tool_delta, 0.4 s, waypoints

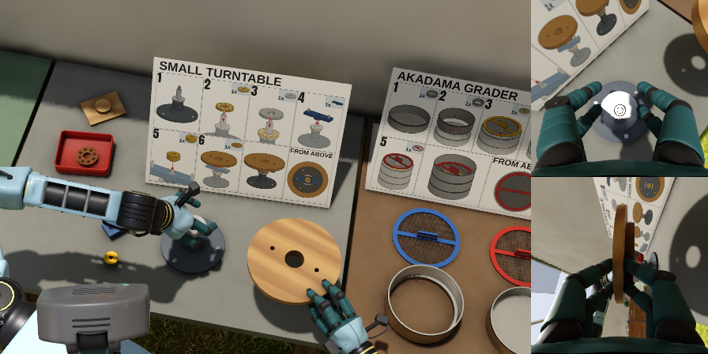R 231 1592 741, -56 -11 82, -6 99 9, 5, tips 19 -11 131, 19 10 130, -19 10 130, -19 -11 131. L -14 1619 908, 51 78 37, 58 0 -82, 46, tips 19 31 131, 19 -31 131, -19 -32 131, -19 33 131. Base. Camera 1717, 7 84 53, 100 -8 0

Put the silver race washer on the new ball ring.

R500499500501500500495t500531480i499459468m499458465r500546447 L496500503500500500524t500512500i500488500m500502499r500498499 B500500500
